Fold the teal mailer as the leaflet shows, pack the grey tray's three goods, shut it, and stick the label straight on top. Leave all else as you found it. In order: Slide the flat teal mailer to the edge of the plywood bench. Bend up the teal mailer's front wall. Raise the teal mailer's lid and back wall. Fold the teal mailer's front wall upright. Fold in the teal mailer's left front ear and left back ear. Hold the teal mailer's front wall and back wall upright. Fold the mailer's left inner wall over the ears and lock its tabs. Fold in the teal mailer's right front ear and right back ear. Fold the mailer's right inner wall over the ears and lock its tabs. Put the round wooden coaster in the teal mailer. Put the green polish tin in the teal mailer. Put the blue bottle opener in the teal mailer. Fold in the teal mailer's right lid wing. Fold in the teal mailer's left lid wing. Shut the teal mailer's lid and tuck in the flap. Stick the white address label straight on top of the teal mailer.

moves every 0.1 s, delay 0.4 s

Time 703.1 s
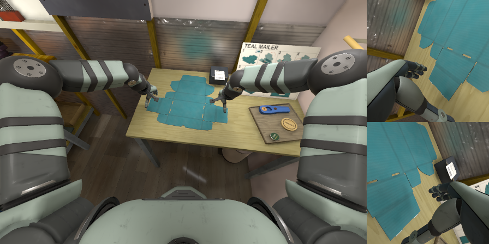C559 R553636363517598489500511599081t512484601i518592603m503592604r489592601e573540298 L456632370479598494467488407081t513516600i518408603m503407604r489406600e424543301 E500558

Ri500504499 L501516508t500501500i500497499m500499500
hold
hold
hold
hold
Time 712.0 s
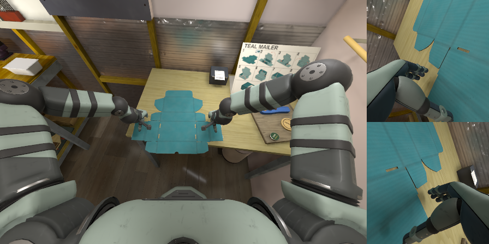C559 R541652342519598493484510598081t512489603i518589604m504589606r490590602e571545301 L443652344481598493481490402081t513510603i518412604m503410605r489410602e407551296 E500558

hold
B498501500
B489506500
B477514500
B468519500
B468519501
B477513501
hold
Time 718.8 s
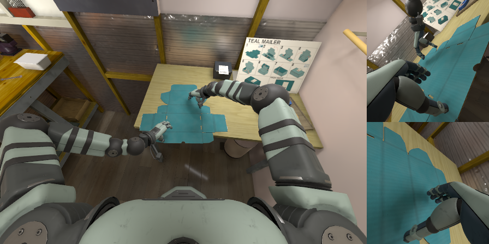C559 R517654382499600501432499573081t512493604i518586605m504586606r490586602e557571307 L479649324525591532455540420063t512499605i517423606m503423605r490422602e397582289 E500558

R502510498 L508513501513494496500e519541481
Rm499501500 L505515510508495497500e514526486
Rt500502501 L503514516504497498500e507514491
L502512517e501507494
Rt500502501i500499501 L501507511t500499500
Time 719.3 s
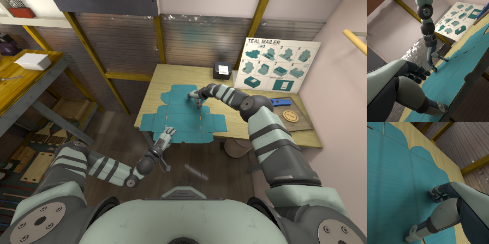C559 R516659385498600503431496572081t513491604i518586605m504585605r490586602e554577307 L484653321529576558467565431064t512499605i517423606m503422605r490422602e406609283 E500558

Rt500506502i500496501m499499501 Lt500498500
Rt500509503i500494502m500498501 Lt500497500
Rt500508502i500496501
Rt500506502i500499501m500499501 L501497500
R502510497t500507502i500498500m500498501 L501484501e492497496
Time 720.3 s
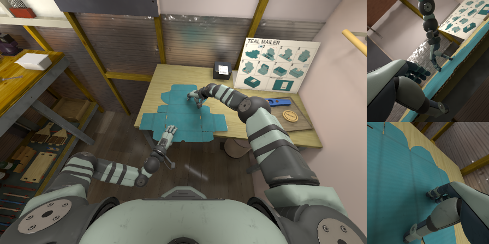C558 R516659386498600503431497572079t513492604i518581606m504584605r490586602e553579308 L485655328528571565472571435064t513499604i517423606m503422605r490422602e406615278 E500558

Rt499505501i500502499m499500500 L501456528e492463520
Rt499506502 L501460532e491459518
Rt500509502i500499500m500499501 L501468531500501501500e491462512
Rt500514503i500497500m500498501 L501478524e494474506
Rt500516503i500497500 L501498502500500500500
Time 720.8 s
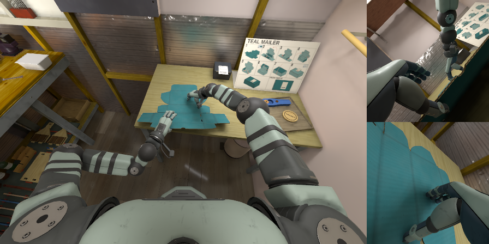C558 R516659386498600503430497572079t513491604i518582606m504584605r490586602e553579308 L486629337528571565473571435064t512499604i517423606m503422605r490422602e401600286 E500558

Rt500512503i500499500 L501519480
Rt500510503 L501534470
Ri500501500m499499501 L500540469t500498500
Rt500508502i500502499 L498537469497503500500
L496528470494506500500
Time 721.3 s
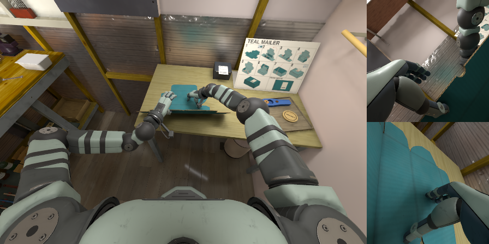C558 R516660386498600503430497572077t513492604i517579607m504584604r490586602e553579308 L486618347528571565472571435064t512499604i517423606m503422605r490422602e399591289 E500558

L493512475491509501500
Rt500509502i500501500 L490498482488510502500t500501500
L489485495487508502500
L490477505487505503500e475447493
Rt500507502i500502500 L489474511488502505500
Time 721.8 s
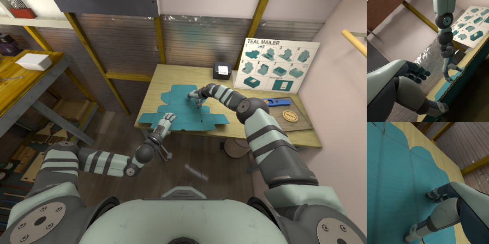C558 R516660386498600503430497572078t513492604i517579607m504584605r490586602e553579308 L484637328532574559468567433062t512498604i517423606m503422605r490422602e396600282 E500558

Rt500505501m500500501 L486478524490500506500
R503513496t500504501i500503499 L483483538492498506500
R503500496t500506502i500502500 L484490540493497505500
R503484496t500505501i500503499 L490497533495497504500
R507465494500501500500t500502500 L493499527498497503500
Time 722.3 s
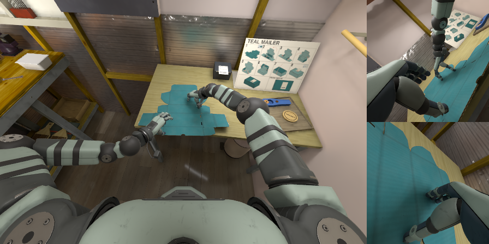C558 R516659386498600503430497572078t513491604i517580607m504584605r490586602e553579308 L479628327533586540458551425063t512498604i517423606m503422605r490422602e385578279 E500558

R515453487501503500500t500498500i501504499m500501500 L493498524499497503500
R526463476500506500500 L493498522499498503500e509498511
R524483479499506500500 L496499515499499502500
R512497490
hold
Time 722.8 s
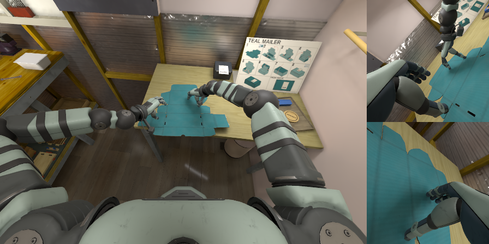C559 R518653383499600501431498572076t513495605i517583606m504584606r490586602e557569306 L471624344524591532458540418063t512498604i517423606m503422605r490422602e388563280 E500558

R499501500
L500500499
hold
hold
hold
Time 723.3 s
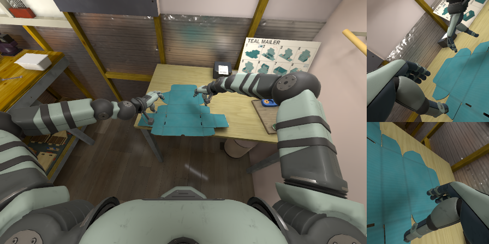C559 R526643377499600501436498577080t513493604i518586605m504585606r490586602e567555305 L469623352521593531459538417063t512498604i517423606m503422605r490422602e389562284 E500558

hold
R508498492500502500500 L499499504
R518497483500504500500 L496499510499499501500
R531495475500507500500 L495499517499498502500
R540496468500509500500 L495499523499497502500
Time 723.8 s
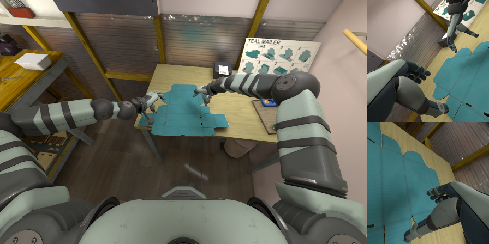C559 R525643377499600501436499577080t513493604i518586605m504585606r490586602e567555305 L469623352521593532459538417063t512498604i517423606m503422605r490422602e390562284 E500558

R545497466500510500500 L494499526499497503500
R543499466499510500500 L493500526498498503500
R533507471499508500500 L493500526498498502500
R521517477499505500500 L493502528499498502500
R510525484 L494507539498498502500e523506519
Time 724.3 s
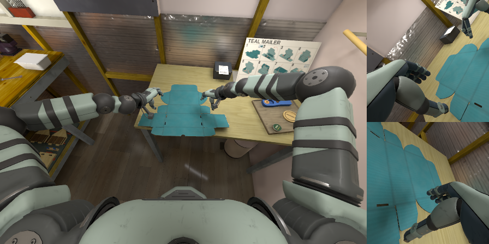C559 R538642367500600501444499583080t513493604i518586605m504585606r490586602e579547299 L467624359518593531460536415063t512498604i517423606m503422605r490422602e393561286 E500558

R503529490500501499500 L495512547497499502500e532511525
R500527495 L497513541497499502500e531511521
R500523496 L499510531
R500518496 L499508525499500501500
R499514497 L499508524499500501500
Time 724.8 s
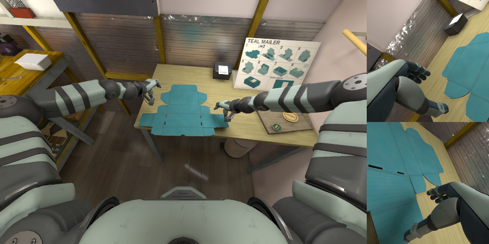C559 R552648353499600500454500589080t513493604i518586605m504585606r490586602e591547293 L462625377513595528462531413063t512498604i517423606m503422605r490422602e401560294 E500558

R500508497m500501500 L500509526499499501500
L500511527498500501500
R500507498 L500508518
hold
hold
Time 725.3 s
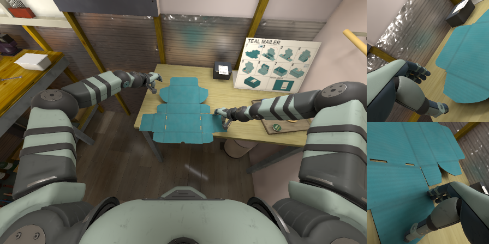C559 R552659352500600502455499589080t513493604i518586605m503584605r490586602e590555295 L462631395510597524462526411063t512498604i517423606m503422605r490422602e416566303 E500558

Rm501503502
Rt501502501 L499499500
hold
R501508497m501503501 L500509500
R501509497498499500500m501504501 L498526501498500500500
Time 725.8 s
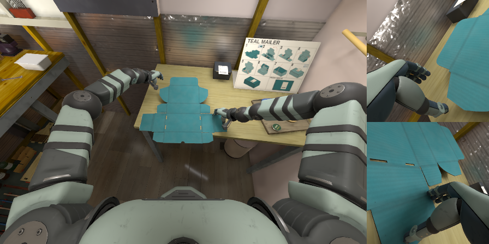C559 R552660352500600502455498589081t512492604i518586605m503584604r490586602e590555296 L462634403509597522461524411063t512498604i517423606m503422605r490422602e427571307 E500558

R500510497 L498537501
R500511497498500500500t501502501 L499538501499500501500
R501512497t501503501m501505501 L499530498
L500517494
Rt501504501m501507500 L499500490500501500500
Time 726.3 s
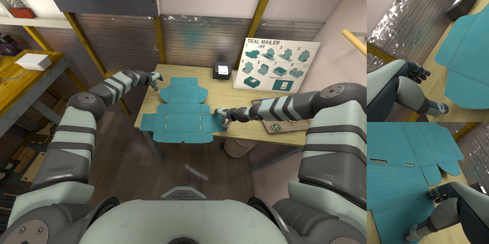C559 R553660353499600503455497589080t513492604i518586605m503584605r490586602e590555296 L461641404509597521461523411063t512498604i517423606m503422605r490422602e433578308 E500558

Rt501505501 L498483488498501501500
Rm501508500 L499472484494501502500e476469498
Rt502506502 L500465479492502503500i501501500e477467497
L501464474491503504500i501502500
Rt502507502m500509500 L500468469490503505500i501503500
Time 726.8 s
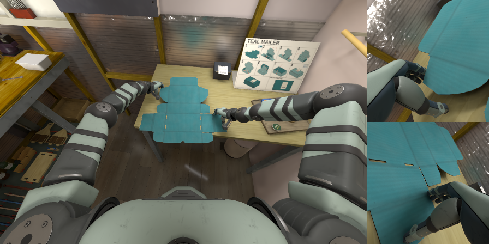C559 R552660353499600504455496589081t512491604i518586605m503583605r490586602e590556296 L461650401509598520460522411064t512498604i517422605m503422605r490422602e429578307 E500558

L500472465491504505500
L500476463492505504500i502504501
Rt503507502m500509500 L500481461492506504500i502505501
Rt504507502 L499486458493507504500i502506501
Rm500509500 L499490457494507503500
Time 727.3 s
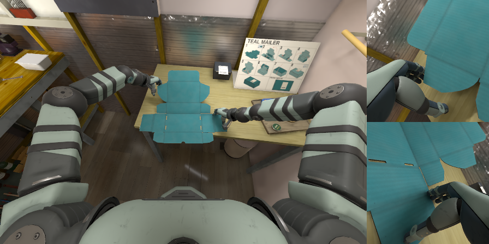C558 R553660353499600503455497589081t511492604i518586605m504584605r490586602e590556296 L460632387502600505457505410065t512498604i517420605m503422605r490422602e417560304 E500558

Rm500510500 L499494457494507503500e480491485
Rt504507502 L498500457495507503500
Rm500497500 L498505457495508503500
Rt504511503i499499500m500493500 L499510458495508504500
Rm499493500 L500515462495507504500i500501500
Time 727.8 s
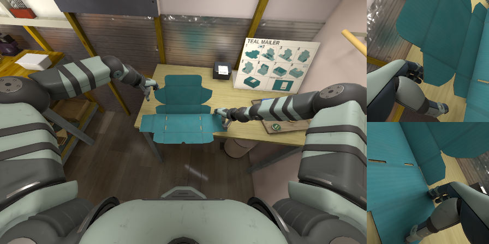C558 R553660353499600503455497589081t511492604i518586605m504587605r490586602e590556297 L459623367496600495448493415063t512498604i518423605m503422605r490422602e408550298 E500558

Rt505511503 L501518468495506503500
Rt505512503m500498500 L500519473496505503500
Ri498498500 L500514481497504502500i500500501
Rt505513503 L500507491
Le499506501
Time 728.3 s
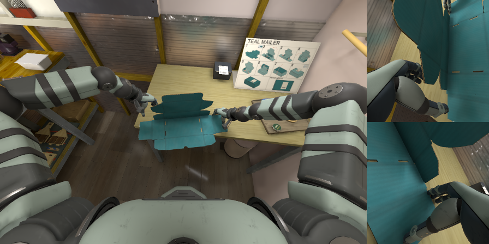C559 R552660353499600501455499589081t512490604i518587605m504587605r490586602e590556297 L457627344489598487438483424063t512498604i518424605m503422605r490422602e400549291 E500558

Rt505513503i499497501
Rt504514503 Li501500499
hold
Rt504515504m500498501
hold
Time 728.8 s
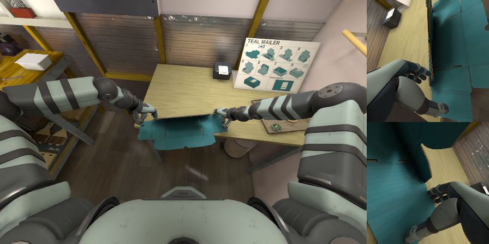C559 R553660353500600501455499589081t513491604i517587604m504587605r490586602e590555297 L457633335485598483434478428063t512498604i518423606m503422605r490422602e398551290 E500558

Rt505515504i499496502
Rt504515503
Rm499497500
Li500500501
hold
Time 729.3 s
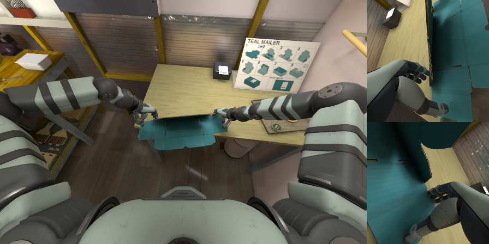C559 R553660353500600501455499589081t513492604i517586605m504586605r490586602e590556297 L457633335485597483434478428063t512498604i518423605m503422605r490422602e398551290 E500558

Rt505515503
Rt506515503i500496501
Rt505515502 L501501501i500500499
Rt506514502i500496501m501498500
Rt505515502
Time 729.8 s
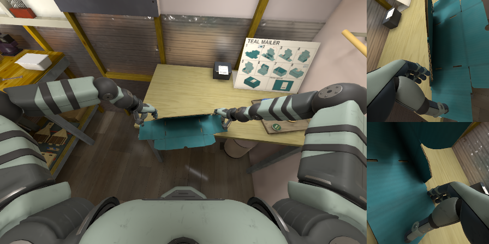C559 R553660353499600502455498589081t512493603i517586605m503586605r490586602e590556296 L457633335485597483434478428063t512498604i518423606m503422605r490422602e398551290 E500558

Rt507515503m501498501
Rt505516503
L501499503
L502491513502498499500
R501511496499500500500t504517503 L502482525503495498500
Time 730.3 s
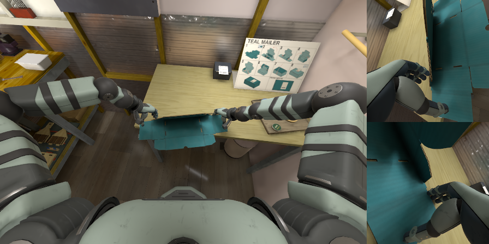C559 R553660353500600501455499589081t513492603i518586605m503585605r490586602e590555297 L457633335485597483434478428063t512498604i517423605m503422605r490422602e398551290 E500558

Ri499495501 L503479536504493497500
R501511497498500500500m500498500 L502480544505492496500i501500501
L498486549506492496500
Rt503516503 L492493549506492496500
L479500535505493496500
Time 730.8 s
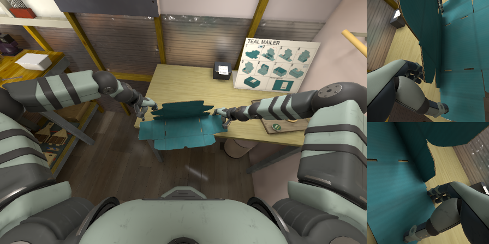C558 R553660353500600500455500589081t513492604i518586605m503586605r490586602e590555297 L458626346489598486439483423064t512498604i517422605m503422605r490422602e401549292 E500558

Rm501499501 L471504515506494497500
Rt502516503 L482509486509493496500e468515478
L499511462512491494500
Rm501500501 L507509458511492494500i500501499
L508507467508494496500
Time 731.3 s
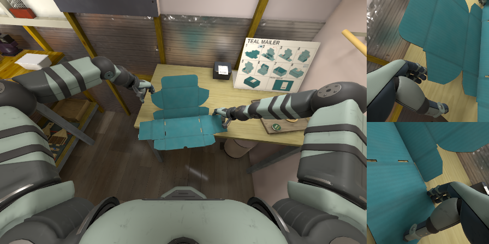C559 R552660353500600500454500589079t514493604i518585605m503585605r490586602e589555297 L450623366497600496449495414064t512498604i518422606m503422605r490422602e402551293 E500558

L506504483504497498500
R501512497499500499500t502514502 L503502496
hold
Rt502514502
hold
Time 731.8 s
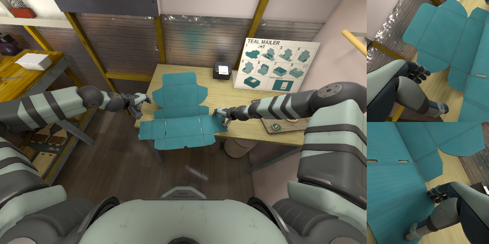C558 R553660353500600500455500589079t513494605i517586605m503586605r490586602e589555297 L451627350505599512460513409063t512498604i518423605m503422605r490422602e388557282 E500558

hold
Rt502514502i500496501
hold
Rt501513502
Rt501512502m501500500
Rt501511502 L501501501
Rm501501500
R502512496499500500500t501510502i500495502 L499500507
R503512496498502500500m501501501 L497499518498501501500
R504512497498503500500 L495499531496502502500
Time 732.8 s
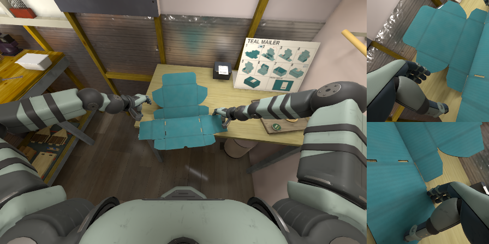C558 R552660353501600500455500589080t513493604i518585605m503585605r490586602e589555297 L452628350506599513460514409063t512498604i518423605m503422605r490422602e388557282 E500558

R504513497498503499500 L494499541494503503500
R504513498498503499500t502509502 L493500546494503503500
R505514498498503499500i499495501e500509502 L492499547494503503500e531501527
R506514498497504499500t503509502e499508502 L494502546496502502500
R506514497497504498500t504509502i498497501m498501500e497507503 L498508545
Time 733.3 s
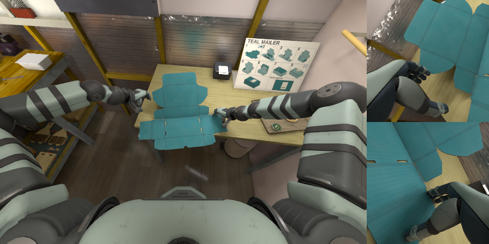C558 R553660353500600500457500591080t512493604i518585606m505586605r490586602e589555298 L450627360504600508458509410063t512498604i518423605m503422605r490422602e392556286 E500558

R506515498497504498500e497508503 L501512540501498500500
R507515498496505498500t505509502i497497501 L503512532503497499500
Rm497500501 L503509521
R507515498497503498500t506508502i495498501 L501505510
Ri495498500
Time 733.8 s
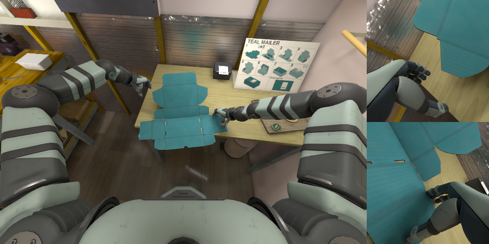C558 R553660354500600500462500592080t510492604i519584606m505586605r490586602e590556297 L447629384501600501455501411063t512498604i518423605m503422605r490422602e409558300 E500558

R507515497t506507501i495499500m498499500
Rt506507501i495499500
Rm498498501
Rt505508502
L502499500
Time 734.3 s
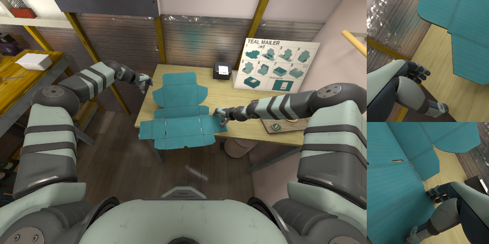C558 R553660354500600500464500593081t512492604i517585605m503587605r490586602e590556297 L447633391502600503456504410063t512498604i518423605m503422605r490422602e418563305 E500558

Rm498497502
Rt504507501i500499500
Rt504507501m498497502
Ri501499500
R505512495t504505501m497496503 L502500499
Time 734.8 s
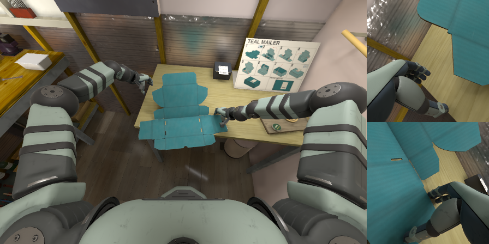C558 R553660354501600500465501594081t513491603i515585605m504587604r490586602e589556297 L447632391502600503457504410063t512498604i518423605m503422605r490422602e417563304 E500558

R504501495t504502500i501502500m497499503r500503500 L507501492500497500500
R504490494497499499500i502502500 L512500484500495500500
R501489492499493500500t501499500i502502500 L516498476500493500500
R496493488501488501500t497497500m501500499 L516496471500493500500
R496500486501486501500t496497500m502501498 L514497473500495500500
R496504489501487500500t497497500 L511497480
R498509495501492500500 L506500490
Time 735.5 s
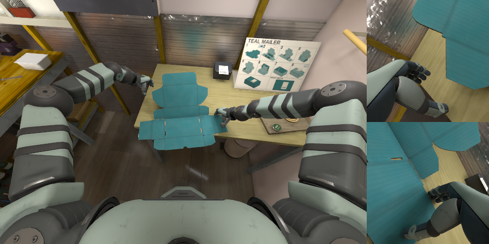C559 R554658351501600497464503593081t517494604i516587605m502588607r489588602e590553295 L449633386502600503460503408063t512498604i518423605m503422605r490422602e414561301 E500558

R499513498m500501500
R500515499m500501500
R501519497
R502519496m501505501
Rt500502501
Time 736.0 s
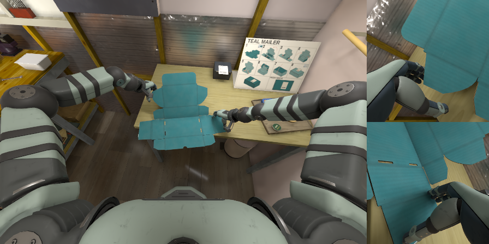C559 R552659348501600500445500583081t513490603i517587605m503587605r490589602e592554294 L456632376502600503467504406063t512498604i518423605m503422605r490422602e408558299 E500558

Rt501503501m501507502
Rt501504501 L501501502
R503518495t501505502
Ri500502499m501510502
Rt501506502m501511502 L500501502
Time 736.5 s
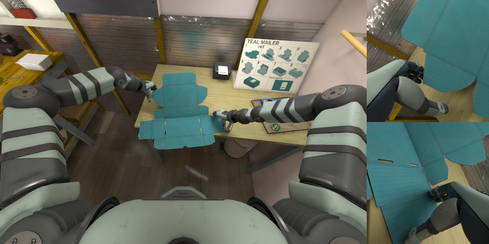C558 R551660350500600503445497584081t512488603i517587605m503584603r490589602e592556296 L456632377502600503467504406063t512498604i518423605m503422605r490422602e409558301 E500558

Ri500501500m502512502
Rt501506502m502513502
Rt501506502
Rt501506502m501514501
Rm501514500
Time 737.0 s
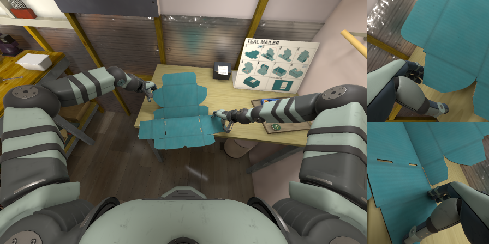C558 R551660350499600504445496584081t512488603i517586605m503584604r490589602e592556296 L456632377502600503467504406063t512498604i518423605m503422605r490422602e409558301 E500558

Rt500506502m501515499
R501519497494499499500m501515498
R502519497495499499500m501516498 L499501501
R503518497497500499500m501510497 L500498496499501501500
Rt502509503m500501499 L501494489498501501500
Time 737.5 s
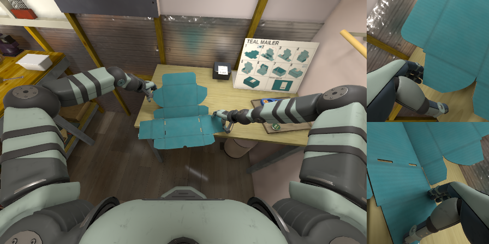C558 R551660350499600505445495584081t513490604i517588605m504586607r490589602e592556297 L456631377502600504467504406063t512498604i518423605m503422605r490422602e409559301 E500558

R505515493t502512504m500497500 L503490483498502501500
Rt503512504m500494501 L503490479497503502500e491494493
Rt502509503i500501500m500491502 L503489476496503502500i500500501
Rt501510503i500497501m499488502 L503489474496504502500
Rt501513504i500495502m499487502 L503489472496505502500
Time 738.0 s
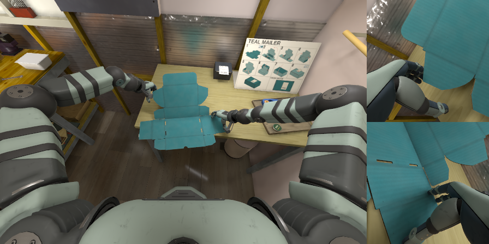C559 R552660349499600502445497584081t511486602i517588605m504602604r490589602e593556295 L456631374501600502466502406063t512498604i518423605m503422605r490422602e408557298 E500558

Rr500495500 L504492470496505502500
Rt501515504i500496501 L504494470496504502500
Rt501514504 L504496470496504502500
Rt501513504i500497501 L504499470496505502500i499501500
Rt501512504m501490502 L504503470496505502500e493501494
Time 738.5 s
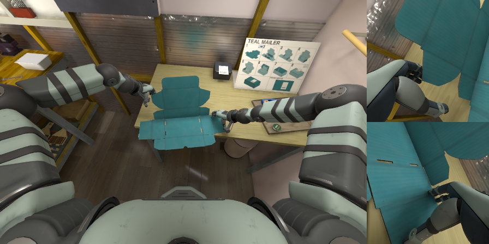C559 R551660349499600502445498583081t511486602i517587605m503597604r490589602e592556295 L457624358498600495459495409064t512498604i518422606m503422605r490422602e401551293 E500558

L503506470496505502500e494503495
L503508471496505502500i500501500e495503496
L504510474496505502500
L504512477497505502500i501502500
L503512480497504502500
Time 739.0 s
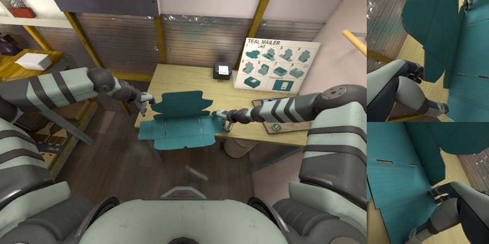C559 R551660349499600502445498583081t511486602i517587605m503597604r490584602e592556295 L458623343494599490452488413064t512498604i517422606m503422605r490422602e398549289 E500558

L503512482497503502500
L503513482497503502500
L503510486498503501500
L503505494
Li501502500
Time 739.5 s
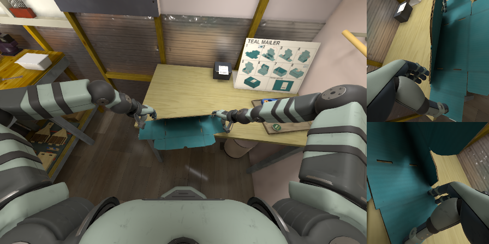C559 R551660349499600502445497583081t511486602i517587605m503597604r490584602e592556295 L458629329489598484445481418064t512498604i517422605m503422605r490422602e395550287 E500558

hold
hold
hold
hold
Li500501500
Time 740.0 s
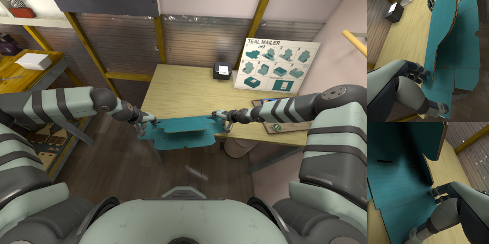C559 R551660349499600502445497583081t511486602i517587605m503597604r490584602e592556295 L459633324488598482443478421063t512498604i518423605m503422605r490422602e395552287 E500558

L503499499
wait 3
L501491512501498500500i500500501
L500482526503495498500
L499478538505493497500
L498480545506492497500e506498505
L494486548506492497500i500500499e505503506
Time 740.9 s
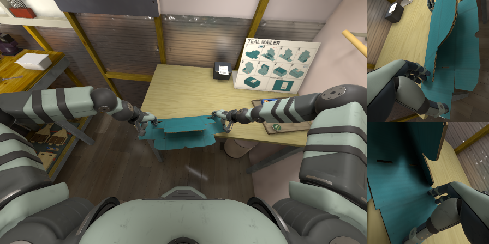C559 R551660349499600502445498583081t511486602i517587605m503597604r490584602e592556295 L459633324488598482443478421063t512498604i518423605m503422605r490422602e395552287 E500558

L487494545505492497500
L476499532506493497500
L471504512507494498500
L486508484509493497500
L506510462512492496500
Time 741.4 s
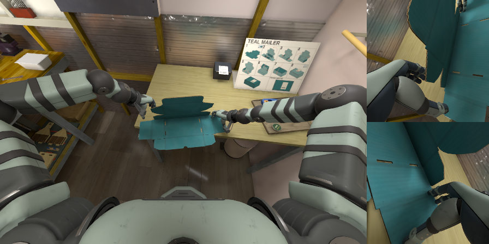C559 R551660349499600502445498583081t511486602i517587605m503597604r490584602e592556296 L457623344495599490453488413063t512498604i518423606m503422605r490422602e398550289 E500558

L514509459512492496500
L513507468509494497500
L508504483504497498500
L504501495501499499500
hold
